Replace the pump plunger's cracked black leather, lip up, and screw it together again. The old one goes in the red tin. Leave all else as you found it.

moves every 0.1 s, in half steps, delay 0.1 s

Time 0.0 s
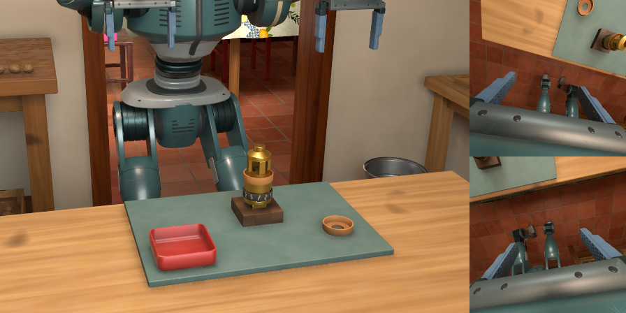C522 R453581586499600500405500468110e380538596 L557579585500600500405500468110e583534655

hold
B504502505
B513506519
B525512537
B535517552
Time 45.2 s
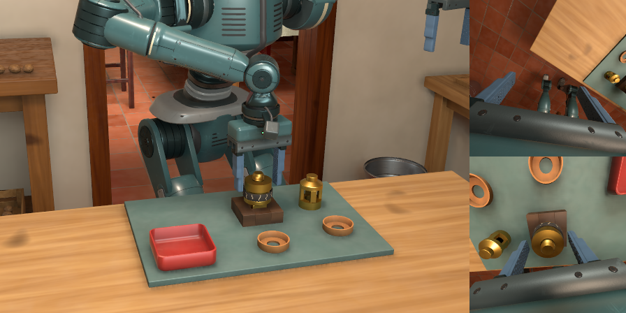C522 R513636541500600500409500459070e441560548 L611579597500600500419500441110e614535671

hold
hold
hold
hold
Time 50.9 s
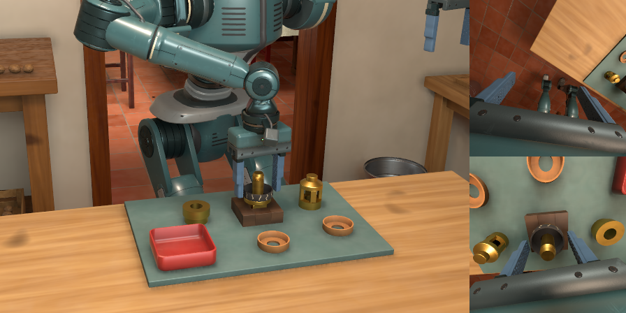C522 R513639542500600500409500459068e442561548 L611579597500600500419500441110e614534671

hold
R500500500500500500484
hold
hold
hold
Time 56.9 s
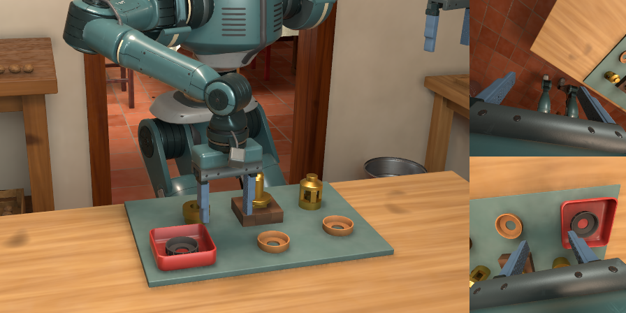C522 R501636512500600500409500459070e439562548 L611579597500600500419500441110e614534671

R600506536
R600508536
R600508536
R599512538
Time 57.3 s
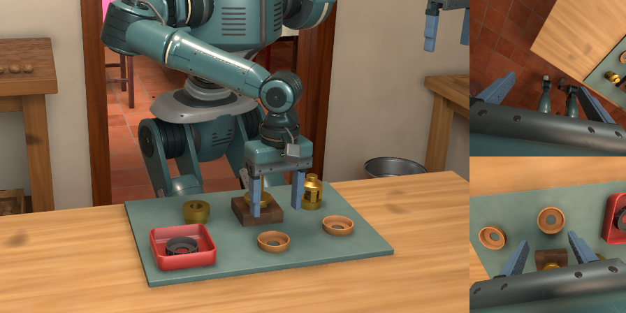C522 R523637519500600500409500459070e456562546 L611579597500600500419500441110e614534671

R596514535
R588516531
R569518526
R546520518
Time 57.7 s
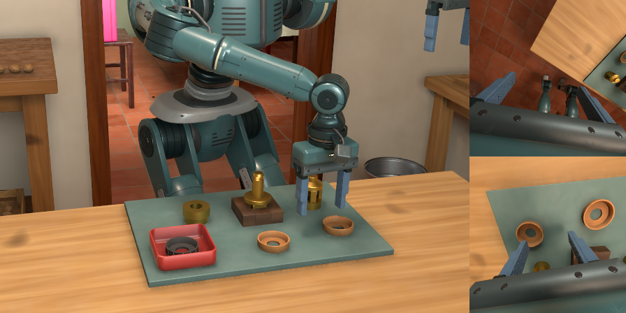C522 R544640527500600500409500459070e475566549 L611579597500600500419500441110e614534671

R526516508
hold
hold
hold
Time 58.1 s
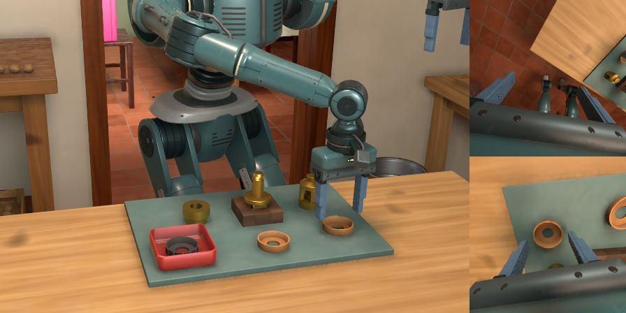C522 R550644529500600500409500459070e482568551 L611579597500600500419500441110e614534671

hold
R499518499e504500502
R500534497e511512503
R501532499
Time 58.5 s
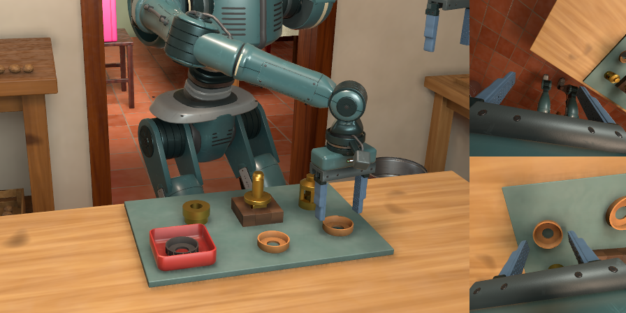C522 R550645529500600500409500459070e482568551 L611579597500600500419500441110e614534671

R500520500
R499510499
hold
R500500500
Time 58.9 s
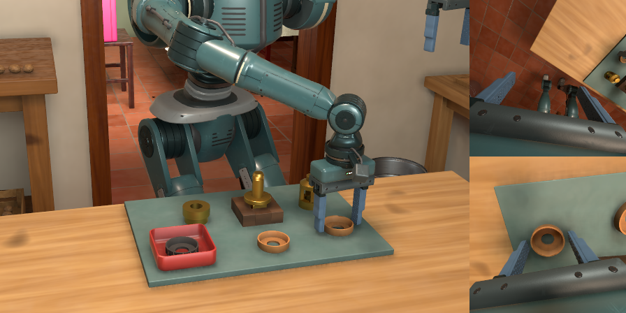C522 R550650529500600500409500459070e483571552 L611579597500600500419500441110e614534671

R500500500500500500482
R500500500
hold
hold
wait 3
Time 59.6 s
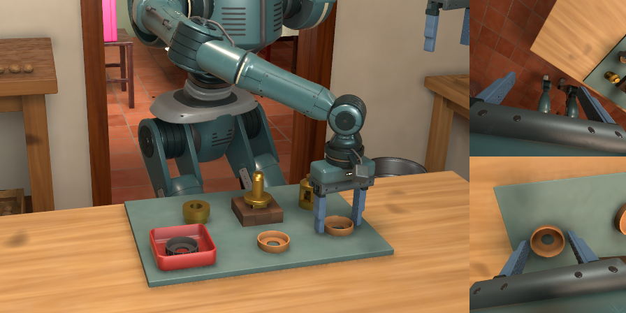C522 R550650529500600500409500459066e483571552 L611579597500600500419500441110e614534671

hold
hold
hold
R499478501
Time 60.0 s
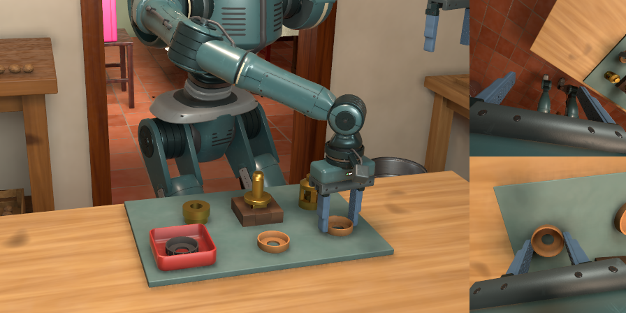C522 R550650529500600500409500459054e483571552 L611579597500600500419500441110e614534671

R496454501
R483434505
R465424512
R442422520
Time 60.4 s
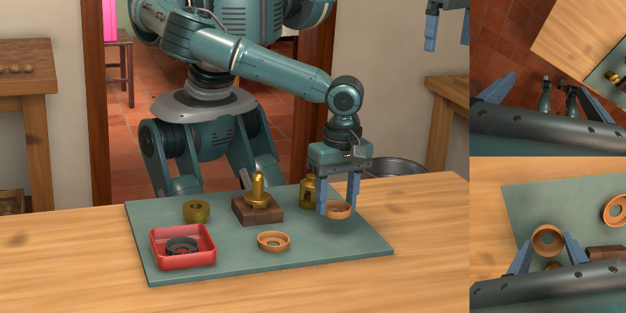C522 R548639530500600500409500459054e479566550 L611579597499600500419499441110e614534671

R424430526
R408446529
R402460532
R404476530
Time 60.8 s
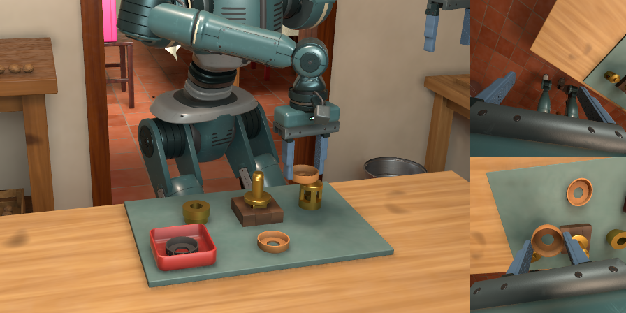C522 R531625536500600499409500459054e461556547 L611579597499600500419499441110e614534671

R412490528e413488508
R435506521
R461514514
R481512506
